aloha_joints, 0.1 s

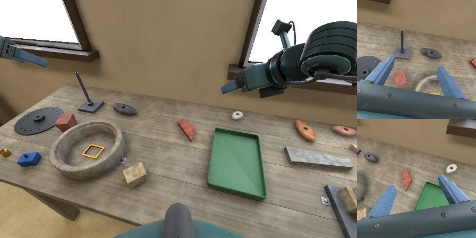R joints 97 60 -81 126 -115 68 53, 495 -169 286, 69 25 -68, 33 -94 -1, 84. L joints 77 67 -49 79 -92 73 -12, 591 446 319, 67 -25 -70, -34 -94 0, 84. Torso joints 376. Base. Head 0 42. Camera 113 0 511, 74 0 -67, 0 -100 0
[1.336, 1.175, -0.851, 1.375, -1.603, 1.269, -0.216, 0.76, 1.685, 1.042, -1.419, 2.203, -1.999, 1.192, 0.919, 0.76, 0.376, 0.000, 0.000, 0.000, -0.002, 0.734]

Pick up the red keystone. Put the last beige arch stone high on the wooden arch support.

[1.337, 1.174, -0.851, 1.376, -1.604, 1.270, -0.214, 0.76, 1.684, 1.044, -1.419, 2.203, -1.998, 1.190, 0.917, 0.76, 0.376, 0.003, 0.008, 0.006, -0.005, 0.733]
